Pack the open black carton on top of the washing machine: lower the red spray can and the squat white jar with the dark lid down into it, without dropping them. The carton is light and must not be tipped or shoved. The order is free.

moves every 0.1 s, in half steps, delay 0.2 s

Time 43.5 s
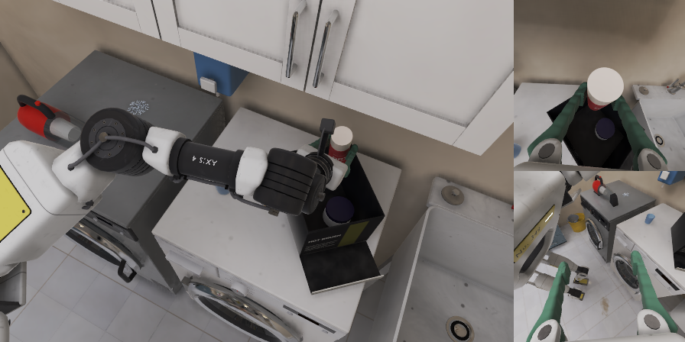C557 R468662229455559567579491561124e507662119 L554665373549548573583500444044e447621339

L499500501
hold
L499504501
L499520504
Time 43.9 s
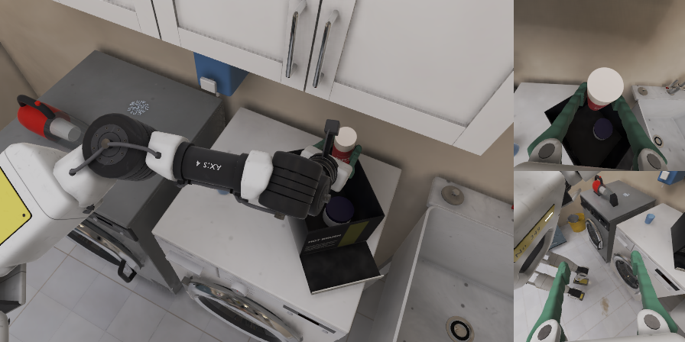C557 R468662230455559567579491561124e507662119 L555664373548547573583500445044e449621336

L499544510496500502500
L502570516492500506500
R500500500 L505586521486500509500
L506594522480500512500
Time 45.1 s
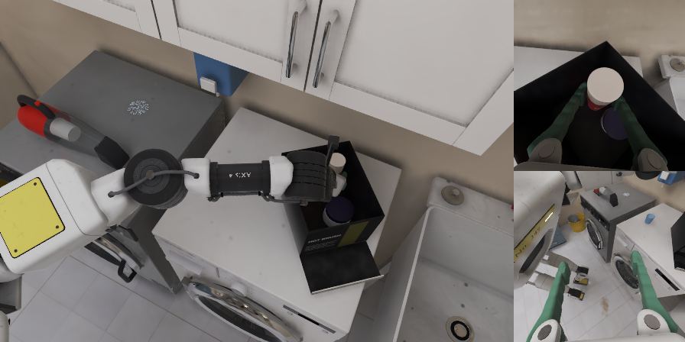C557 R468662230455559567579491561124e507662119 L558710383537572558584500446044e457644335

L500516500
hold
hold
hold
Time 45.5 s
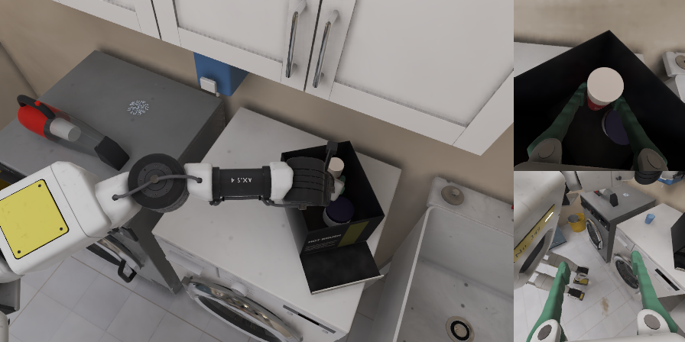C557 R468662229455559567579491561124e507662119 L558715383537572558584500446044e458648335

L500504500499500501531
hold
hold
hold
hold
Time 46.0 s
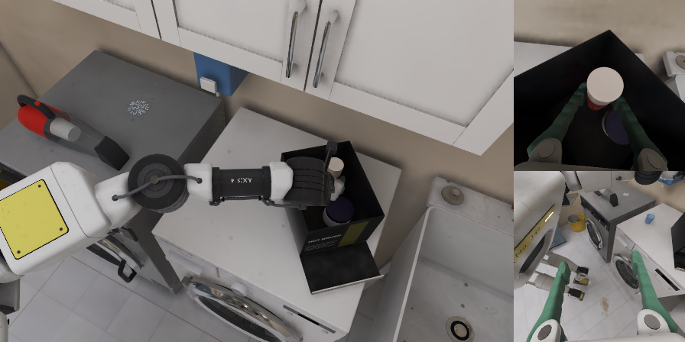C557 R468662229455559567579491561124e507663119 L558715383537573558584500446049e458648335

hold
L499498499
L494486492500502500500
L488472483
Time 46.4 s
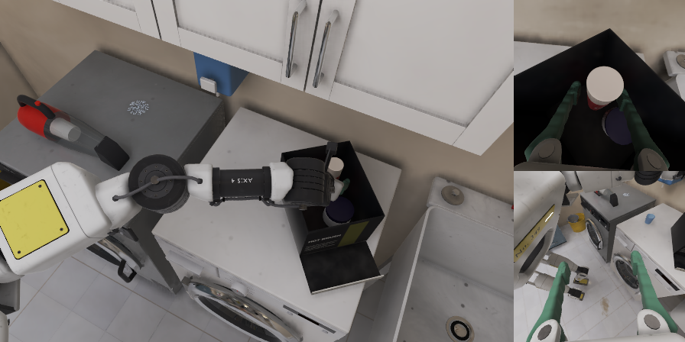C557 R468662229455559567579491561124e507662119 L558716383537573558584500446075e458648335

L477452472499508501500
L468436461499514501500
L462430458499520501500
L458430454499526501500
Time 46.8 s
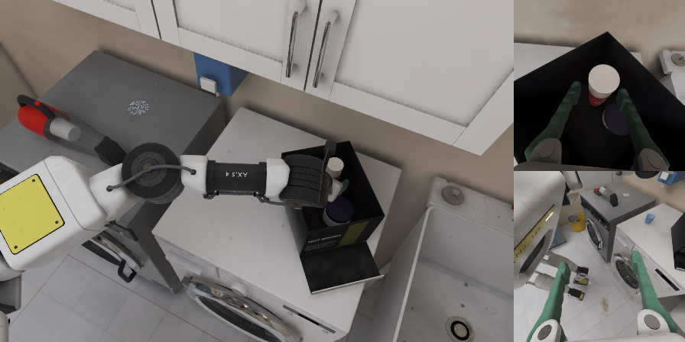C557 R468662229455559567579491561124e507663119 L555710379538573557583500444075e454643340

L452430452497528503500
L448428450497530503500
L445426450499530501540e432448545
L444426449499528501540e430438533
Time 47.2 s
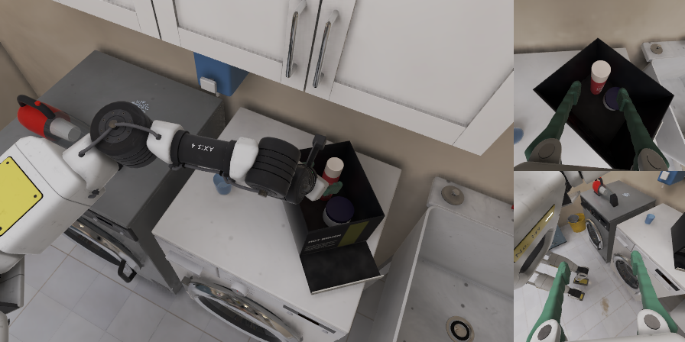C557 R468662229455559567579491561124e507663119 L546694369548573549571500430075e442631353

L448434453499522501540e444448521
L461450466499514501540e463468512
L477470478497508503529e479480505
L490490490
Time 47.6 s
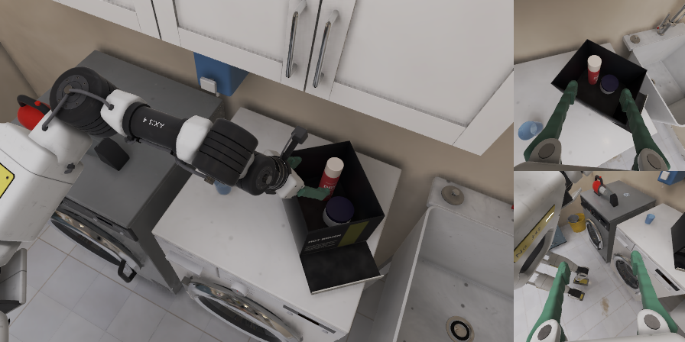C557 R467662229455559567579491561124e507663119 L534678359557573538556500417095e427620361

hold
hold
hold
hold
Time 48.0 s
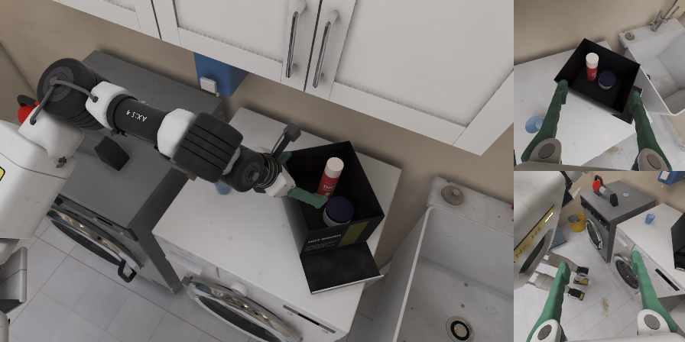C557 R468662229455559567579491561124e507663119 L531675356557574536553500415124e424617362

hold
hold
hold
hold
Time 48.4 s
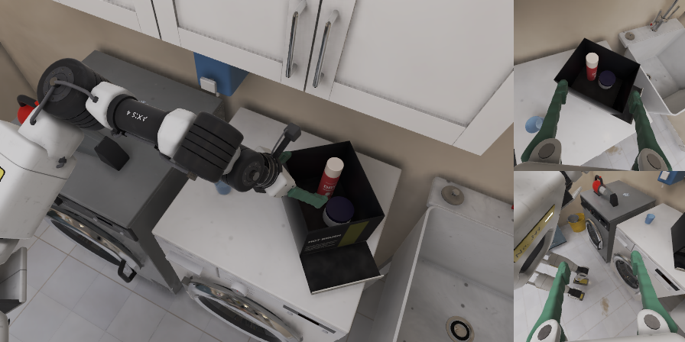C557 R468662229455559567579491561124e507663119 L531675356557574535553500415124e424617362

hold
hold
hold
hold
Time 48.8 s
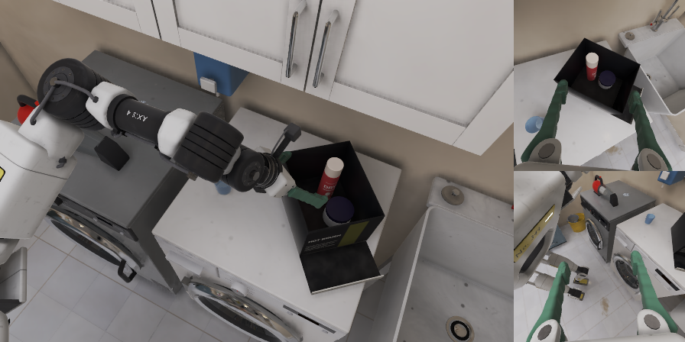C557 R468662229455559567579491561124e507663119 L531675356557574535553500415124e424617362

done
